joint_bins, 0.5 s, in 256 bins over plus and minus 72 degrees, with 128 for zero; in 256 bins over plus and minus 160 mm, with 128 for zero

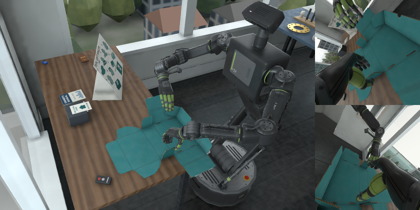R joints 44 40 -40 100 91 -63 -39, 486 -91 164, 9 31 -95, 24 92 32, 96, tips 15 -12 123, 21 104 125, 4 106 126, -13 107 121, -28 104 102. L joints 77 36 -87 75 106 -52 -62, 572 122 98, 20 2 -98, -6 100 1, 38, tips 15 -20 124, 21 -74 126, 4 -73 125, -12 -73 121, -28 -75 109. Torso joints 439. Base. Camera 1064 841 1134, -36 -66 -66, -89 45 3

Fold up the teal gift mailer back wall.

138 106 104 112 100 121 135 255 128 128 128 128 128 128 128 128 128 128 128 128 128 128 128 128 128 128 129 128 128 128 94 128 129 128 128 129 128 128 129 128 128 128 128 128 128 128 128 128 128 128
